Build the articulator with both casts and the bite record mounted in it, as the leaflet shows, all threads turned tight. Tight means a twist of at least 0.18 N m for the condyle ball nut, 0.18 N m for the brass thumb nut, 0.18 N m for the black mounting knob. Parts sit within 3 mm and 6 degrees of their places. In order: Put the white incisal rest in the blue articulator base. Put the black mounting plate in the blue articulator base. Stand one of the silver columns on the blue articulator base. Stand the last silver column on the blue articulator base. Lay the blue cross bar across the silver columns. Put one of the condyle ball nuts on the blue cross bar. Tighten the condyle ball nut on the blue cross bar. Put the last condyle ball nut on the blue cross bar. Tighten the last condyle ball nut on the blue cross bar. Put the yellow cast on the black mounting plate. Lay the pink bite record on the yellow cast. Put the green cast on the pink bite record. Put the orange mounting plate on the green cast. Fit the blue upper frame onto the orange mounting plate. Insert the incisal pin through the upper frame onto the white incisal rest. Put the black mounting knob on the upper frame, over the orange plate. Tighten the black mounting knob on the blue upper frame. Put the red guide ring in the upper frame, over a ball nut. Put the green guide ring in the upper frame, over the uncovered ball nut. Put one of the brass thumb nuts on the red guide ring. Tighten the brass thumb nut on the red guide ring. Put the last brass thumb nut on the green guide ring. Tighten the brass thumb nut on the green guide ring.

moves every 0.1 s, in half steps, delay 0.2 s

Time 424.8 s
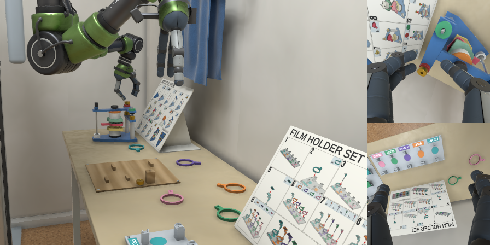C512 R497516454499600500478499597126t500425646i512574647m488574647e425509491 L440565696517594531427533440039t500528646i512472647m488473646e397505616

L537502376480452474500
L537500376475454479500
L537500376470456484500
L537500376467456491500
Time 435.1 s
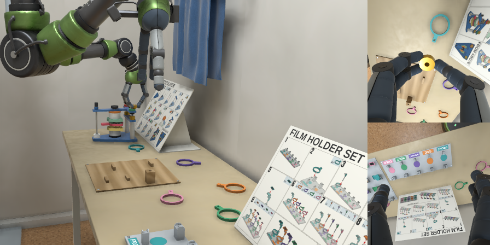C512 R489516438499600501477499597126t500425646i512574647m488574647e417509476 L452567654496600497586504550016t500517645i512483646m488483646e378509583

L475498630502480502500
L475498624502482500500
L479502601502486500500
L483506573502490500500
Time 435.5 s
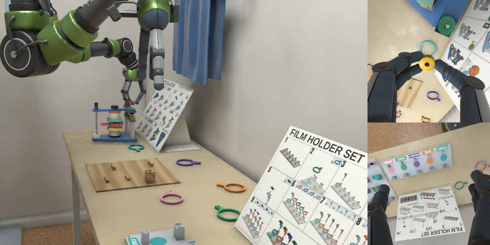C512 R489516439499600500477499597126t500425646i512574647m488574647e417509476 L447568678496600497579505561016t500517645i512483646m488483646e386507596

L490512539
L493514516
L498510502
hold
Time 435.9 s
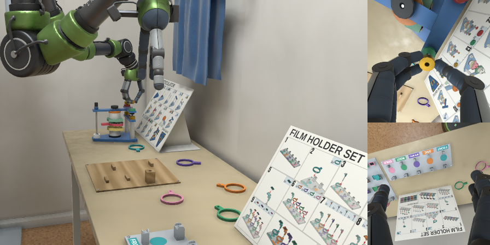C512 R488516439499600500477499597126t500425646i512574647m488574647e417509476 L445570690496600496575505566016t500517645i512483646m488483646e390503606

hold
hold
hold
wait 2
L497498497
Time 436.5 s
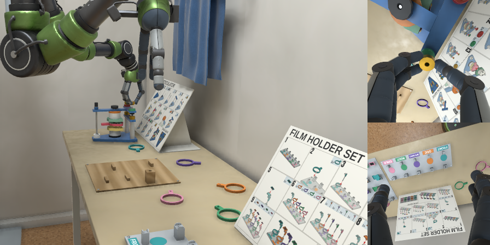C512 R488516439499600500477499597126t500425646i512574647m488574647e417509476 L445571691496600497575505566016t500517645i512483646m488483646e390503607

hold
hold
L500496498
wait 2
L498504498498500502500
L499508496
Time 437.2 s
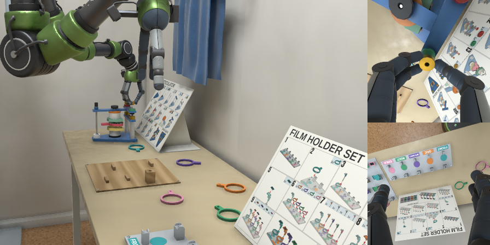C512 R488516439499600500477499597126t500425646i512574647m488574647e417509476 L445570690496600497575505566016t500517645i512483646m488483646e390503606

L499510496
L500510498498500500500
L498512498
L498512498
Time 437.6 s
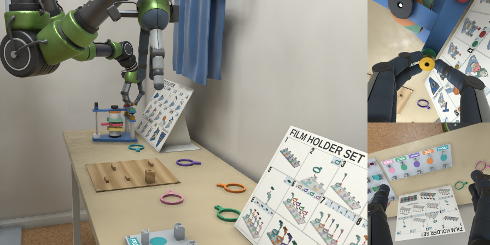C512 R488516439499600500477499597126t500425646i512574647m488574647e417509476 L445572690495600496575506566016t500517645i512483646m488483646e391503607

L498510498
hold
hold
hold
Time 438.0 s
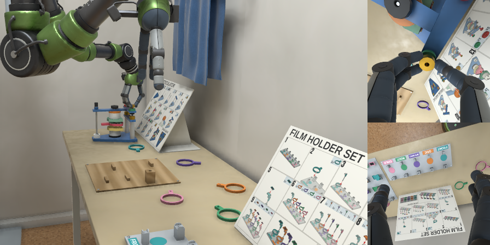C512 R488516439499600500477499597126t500425646i512574647m488574647e417509476 L445574690495600496575507566016t500516645i512483646m488483646e391503608

hold
L502502498500542500500
L503502497500586500500
L503502497500618500500
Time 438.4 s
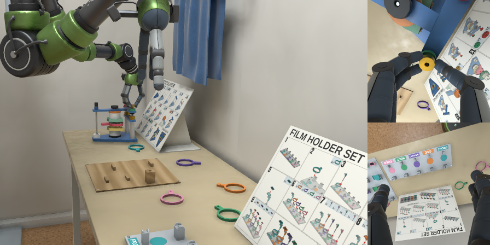C512 R488516438499600500477499597126t500425646i512574647m488574647e417509476 L445574690495600496576507565016t500516645i512483646m488483646e391503608

L503502495500628498500
L501500496500632498500i500513495m500509497
L501500494498634498500
L501500494498634498500t500488496i500514495m500510497
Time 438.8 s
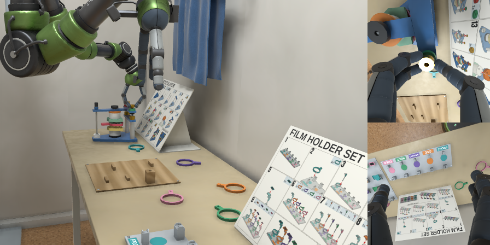C512 R488516438499600500477499597126t500425646i512574647m488574647e417509476 L445574690492600501600508501016t500516644i512482647m488483646e392501613

L499500494498632498500
L499500494498632498500
L497500495498632498500
L497500495496632501500
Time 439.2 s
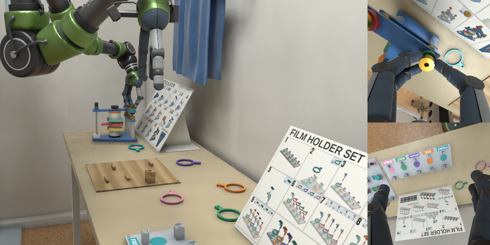C512 R488516439499600500477499597126t500425646i512574647m488574647e417509476 L445574689495600506569508428016t500516644i512482646m488483646e397495623

L495500495496632501500
L495500495498632502500
L495500495498632500500
L495500497498632502500
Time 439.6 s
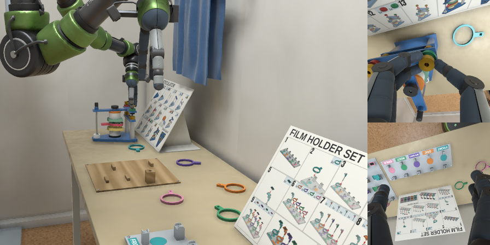C512 R488516439499600500477499597126t500425646i512574647m488574647e417509476 L444574689501600507496507400016t500516645i512483646m488483646e404487632

L495500497498634502500t500489496i500512495m500509497
L495500497500634502500
L496500499500632502500i500512496
L496500499500632502500
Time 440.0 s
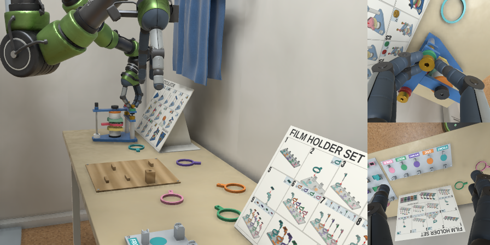C512 R488516439499600500477500597126t500425646i512574647m488574647e417509476 L444574689506600505424507435016t500516645i512483646m488483646e409484632

L496500501500632502500
L498500500500634502500
L498500500500634502500
L498502500502632502500
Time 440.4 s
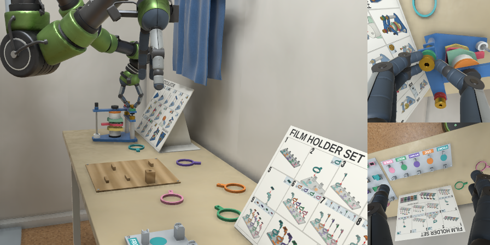C512 R488516439499600500477500597126t500425646i512574647m488574647e417509476 L444574690508600499401508510016t500516645i512483646m488483646e408490624

L500502500502632502500
L500502500502632500500
L500502500502632500500
L500502498502630500500
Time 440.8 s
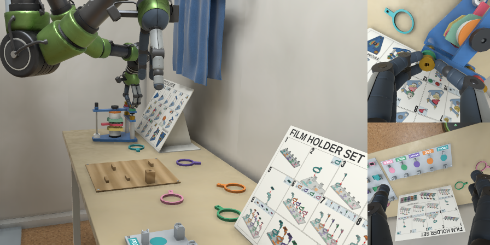C512 R488516439499600500477499597126t500425646i512574647m488574647e417509476 L444574690504600494439507579016t500516645i512483646m488483646e402498614

L501500496502626500500
L499500496502592500500
L500500498503550497500
hold
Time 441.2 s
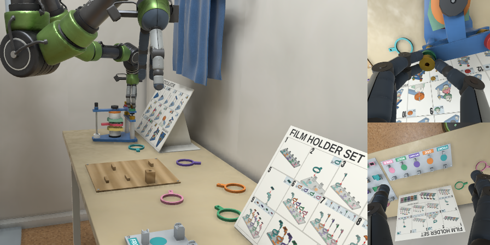C512 R488516439499600500477499597126t500425646i512574647m488574647e417509476 L444574690498600493513507599016t500517645i512483646m488484646e395502608

hold
hold
L498502498t500490497i500510497m500507498
L498500498t500496499i500504499m500503499
L498500498498500500500t500501500i500499500m500499500
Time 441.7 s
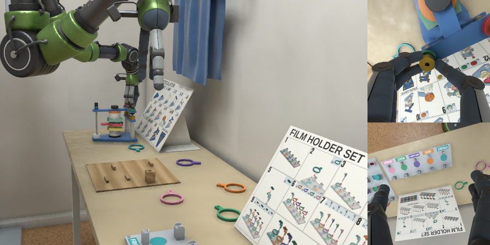C512 R489516439499600500477499597126t500425646i512574647m488574647e417509476 L444574690498600494526506596017t500517645i512483646m488483646e393503606

Lt500502500i500498500m500498500
Lt500503500i500497500m500497500
Lt500504500i500496500m500496500
Lt500506500i500495500m500494500
Lm500496500
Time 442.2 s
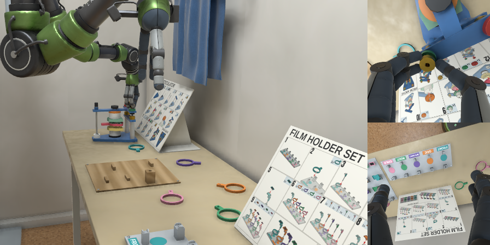C512 R489516439499600500477499597126t500425646i512574647m488574647e417509476 L444574690498600493526507596022t500520645i512480647m488481646e393503606

hold
Lm500499501
L500498498502498500500
L500494498504478499500
L498490500508452498500
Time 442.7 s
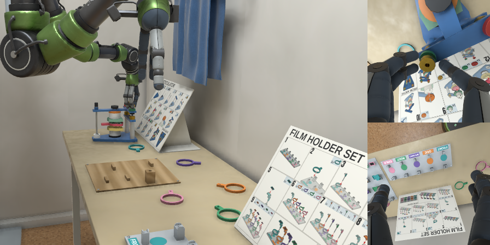C512 R488516439499600500477499597126t500425646i512574647m488574647e417509476 L444574690498600493526507596032t500525645i512476647m488476646e393503607

L496490501508418500500
L494494501504394501500
L496496501502378502500
L496496501502372502500
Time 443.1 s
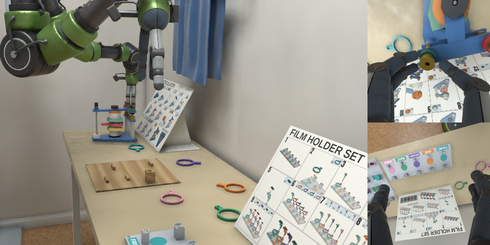C512 R488516439499600500477499597126t500425646i512574647m488574647e417509476 L444573690500600496492504600032t500525645i512476647m488476647e394503606

L496498499502370502500
L495498497500370502500
L495496495500370500500
L494496493498372500500
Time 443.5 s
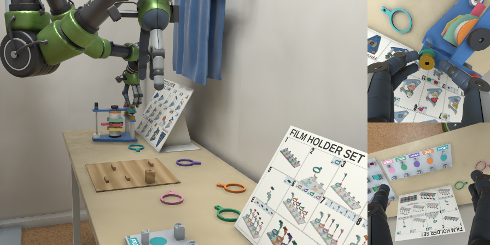C512 R489516439499600500477499597126t500425646i512574647m488574647e417509476 L444574690503600499424503565032t500525645i512476647m488476647e401498613

L496496493498372500500
L497496495498372500500
L499496494498370500500
L500496492498370500500
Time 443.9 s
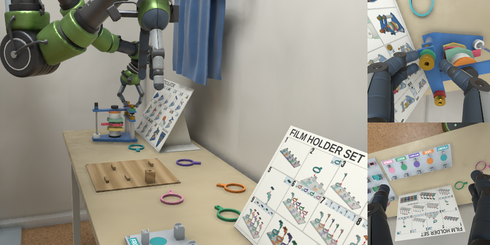C512 R488516439499600500477499597126t500425646i512574647m488574647e417509476 L443574690503600501401503491032t500525645i512476647m488476647e409490624

L500496492498370498500
L501496494498372498500
L501498496498372498500
L503496497498370498500
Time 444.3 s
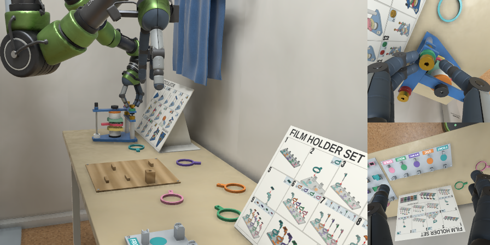C512 R489516439499600500477499597126t500425646i512574647m488574647e416509476 L444573689501600503438503422032t500525645i512476647m488476647e411482634

L503498497500370498500
L505498497500370498500
L503498497501370496500
L504498499501370496500
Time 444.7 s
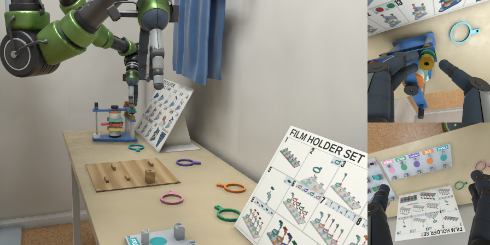C512 R488516439499600500477499597126t500425646i512574647m488574647e416509476 L444573689498600503513503401032t500525645i512476647m488476647e405484635

L502498502502370498500
L502498502502372498500
L503498503502372498500
L501498504502370498500
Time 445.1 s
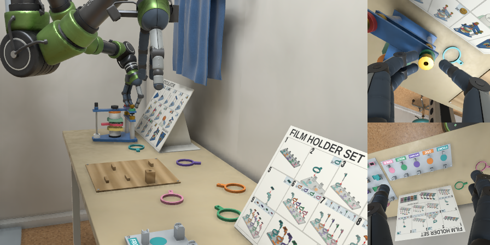C512 R488516439499600500477499597126t500425646i512574647m488574647e417509476 L445573689497600501580504440032t500525645i512476647m488476647e397494625

L501498504503370497500
L498498502504372499500
L497498503504386499500
L497498503504404499500
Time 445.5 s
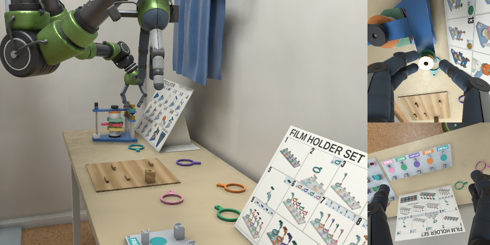C512 R488516439499600500477500597126t500425646i512574647m488574647e417509476 L445573690496600498599504516032t500525645i512476647m488476647e391501614

L498500500503438497500
L500500498504470499500
L498500498502490500500
hold
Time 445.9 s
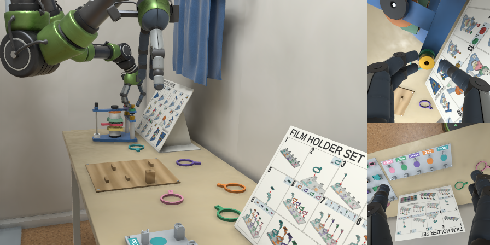C512 R489516439499600500477499597126t500425646i512574647m488574647e417509476 L445574690498600498577503564032t500525645i512476647m488476647e390503606

hold
Lt500498500i500503500m500503500
Lt500496500i500505500m500506500
Lt500496500i500505500
Lt500496500i500505500m500505500
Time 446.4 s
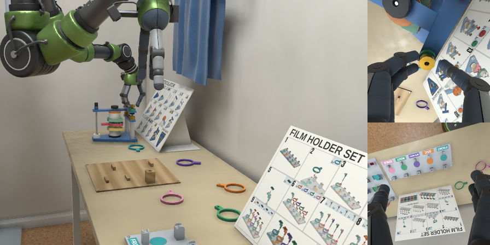C512 R488516439499600500477499597126t500425646i512574647m488574647e417509476 L445574690498600498575503566030t500524645i512477647m488477647e390504606

Lt500496500i500504500
Lt500497499i500503499m500504499
L500498500t500490496i500508497m500509497
Lt500490496i500509497
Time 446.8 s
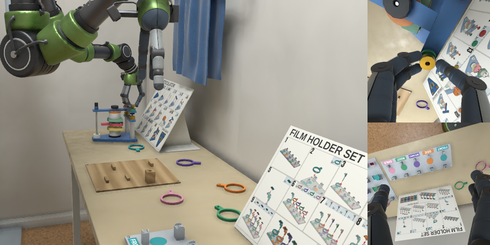C512 R488516439499600500477499597126t500425646i512574647m488574647e417509476 L445574690498600498575503566021t500520645i512481647m488482647e390504606

L500498500500502500500t500490497i500510497m500509497
L500500498500534500500t500490497m500509497
L502502498500576500500
L501502496500610500500t500491497m500508497
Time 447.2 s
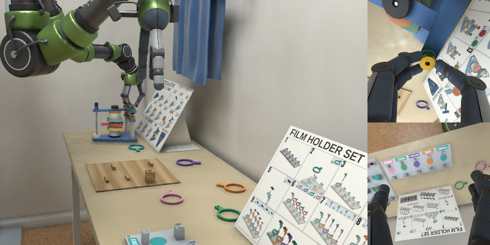C512 R489516439499600500477499597126t500425646i512574647m488574647e417509476 L445574690498600498576503564017t500518644i512482646m488484646e390504606

L501502496500626498500
L501502496500630498500t500490497i500510497m500509497
L501502494500632498500t500489496i500511496
L499502494498632498500m500510497
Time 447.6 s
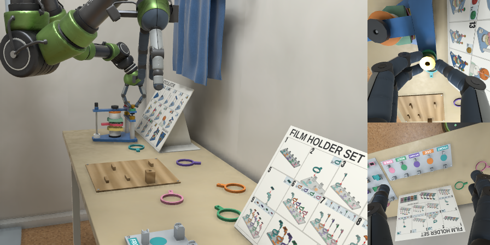C512 R488516438499600500477499597126t500425646i512574647m488574647e417509476 L445574690496600500600504504017t500517644i512482646m488485646e391501612

L499500494498632498500
L497500495498632500500t500491496
L497500495498632500500
L495500495498632500500
